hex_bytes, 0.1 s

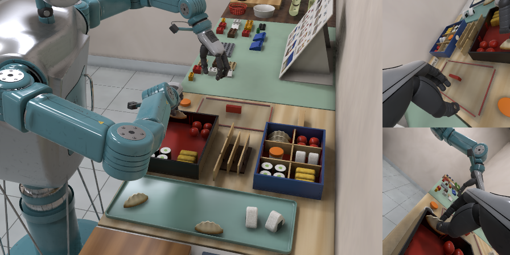R -54 716 1173, 10 92 38, 26 -40 88, 0, tips 16 36 124, 17 56 125, 6 44 68. L 65 679 1337, 0 100 0, -72 0 69, 40, tips 15 -20 124, 21 -74 125, 4 -74 125. Base. Camera 1590, 0 55 83, 100 1 0

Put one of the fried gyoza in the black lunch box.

7FE7EE81D8057EF7D9FE680080080080080080080080080080080080080080080095E800800800800800800800800800800800800
